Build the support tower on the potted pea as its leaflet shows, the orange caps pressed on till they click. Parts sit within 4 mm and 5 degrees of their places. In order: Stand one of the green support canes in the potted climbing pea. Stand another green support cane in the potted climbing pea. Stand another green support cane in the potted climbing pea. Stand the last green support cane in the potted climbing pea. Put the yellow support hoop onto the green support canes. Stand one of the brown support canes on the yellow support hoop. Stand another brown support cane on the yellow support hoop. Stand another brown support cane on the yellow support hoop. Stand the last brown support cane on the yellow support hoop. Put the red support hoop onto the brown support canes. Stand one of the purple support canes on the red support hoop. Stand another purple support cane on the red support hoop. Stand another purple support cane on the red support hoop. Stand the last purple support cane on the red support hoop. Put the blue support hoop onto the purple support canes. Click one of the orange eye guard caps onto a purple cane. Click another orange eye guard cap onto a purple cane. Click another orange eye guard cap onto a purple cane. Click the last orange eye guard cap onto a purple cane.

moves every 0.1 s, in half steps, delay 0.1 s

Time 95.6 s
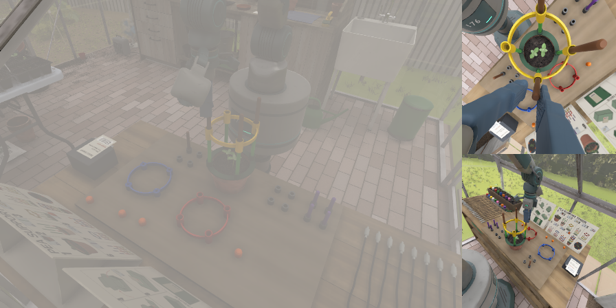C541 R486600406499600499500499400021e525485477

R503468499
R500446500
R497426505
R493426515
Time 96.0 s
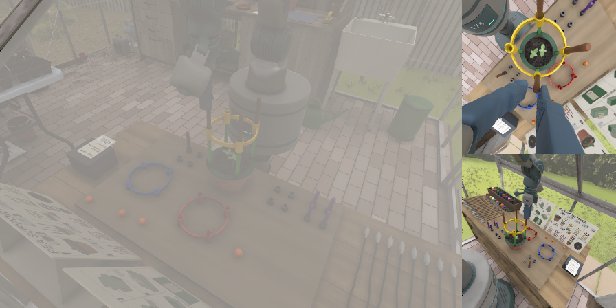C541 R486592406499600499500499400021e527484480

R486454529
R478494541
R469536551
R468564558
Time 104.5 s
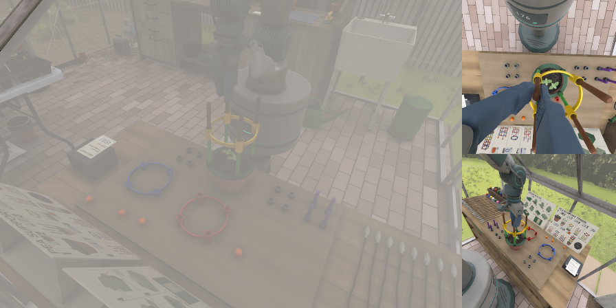C541 R500600427500600499570500429010e536480496

hold
hold
hold
hold
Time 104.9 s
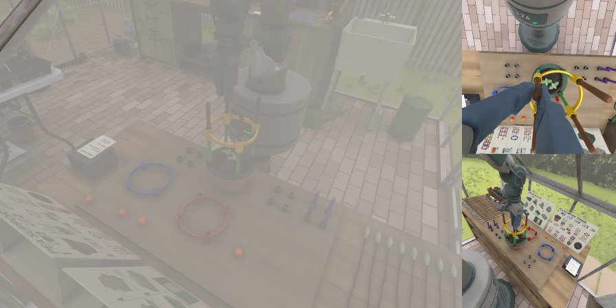C541 R500600427500600499570500429010e536480496

hold
hold
hold
hold
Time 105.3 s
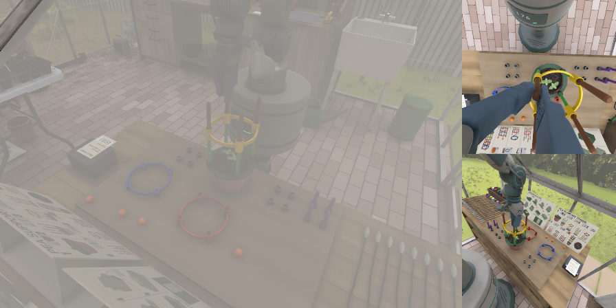C541 R500600427500600499570500429010e536480496

hold
hold
hold
hold
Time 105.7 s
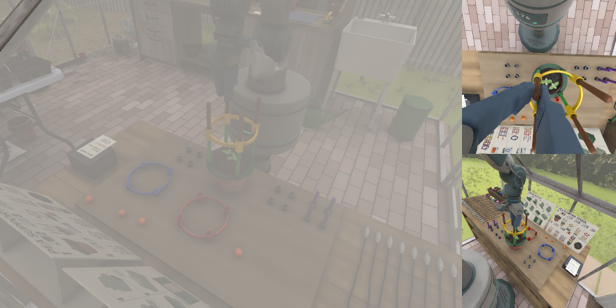C541 R500600427500600499570500429010e536480496

hold
R502500504500500500511
hold
hold
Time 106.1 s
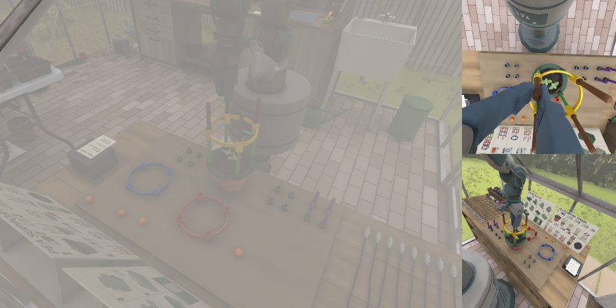C541 R501600427500600499570500429016e536480496

R502498501
R502496501
R503476499
R505454496
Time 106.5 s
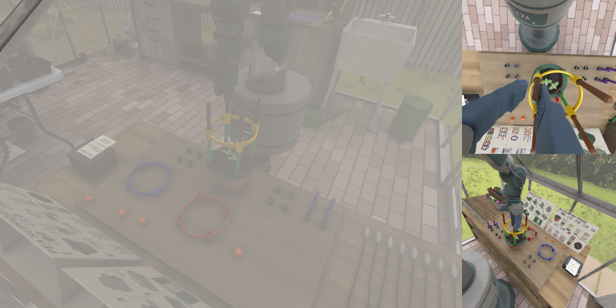C541 R501600427500600500570500429021e536480496

R504444483
R502446468
R498464437
R498486411
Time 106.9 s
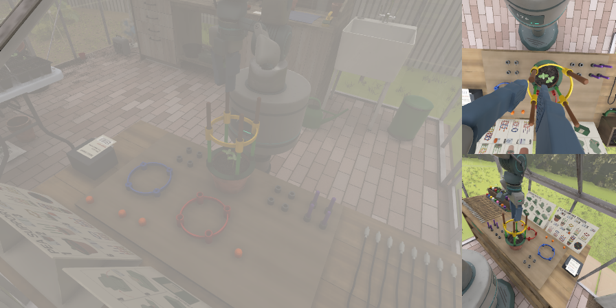C541 R501588422499600499570500429021e538480499

R498508396
R497522398
R491538406
R485550412497498501500
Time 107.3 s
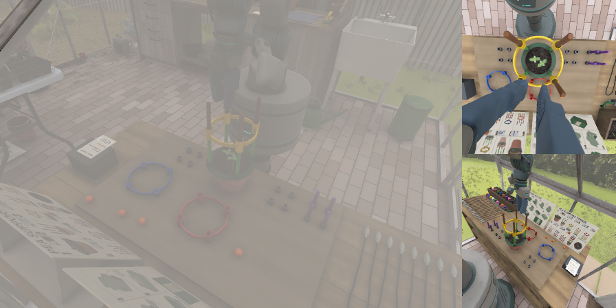C541 R500591399500600500570500429021e531483481

R481562419
R482568424
R487572428
R493574426
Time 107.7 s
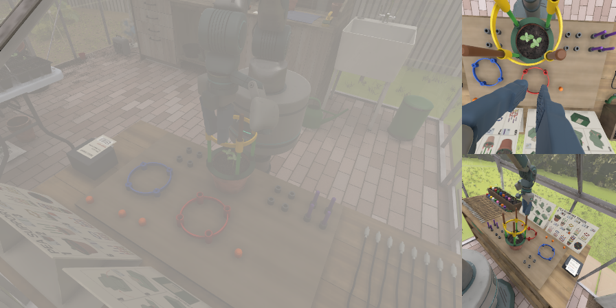C541 R497605381500600500571500429021e525491461

R502576427
R507576431498498499500
R510584444
R509594460
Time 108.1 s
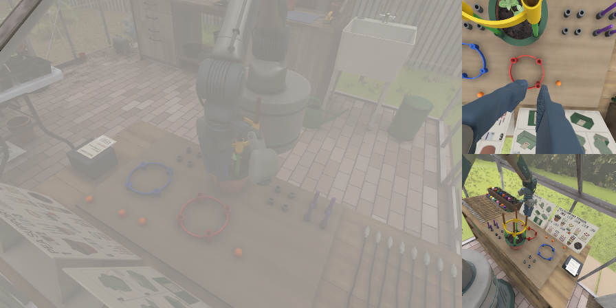C541 R498622365500600501571500430021e521504442

R506600476
R504604486
R503602492
R500594496
